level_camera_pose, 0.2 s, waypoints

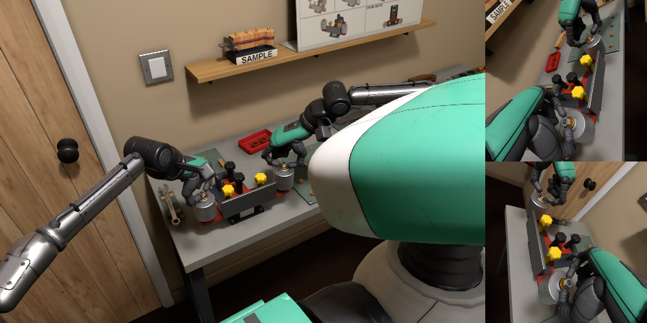R 80 499 605, 1 100 1, -97 0 25, 11, tips 17 29 107, 17 65 108, 7 45 63, -10 42 56, -22 41 51. L -120 496 506, 0 100 0, -41 0 -91, 10, tips 17 -29 106, 18 -64 108, 7 -43 74, -10 -40 66, -21 -39 59. Base. Camera 627, -3 62 79, 100 5 0
R520625401501600501403500525011t500500500i500500500m500500500r500500500l500500500 L470624377500600500459500409010t500500500i500500500m500500500r500500500l500500500 B500500500

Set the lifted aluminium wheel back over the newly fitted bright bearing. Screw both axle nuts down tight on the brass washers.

R520625401500600501401500489011t499499501i500500501 L470624377500600500499500400010t500499500r500500501 B499500500
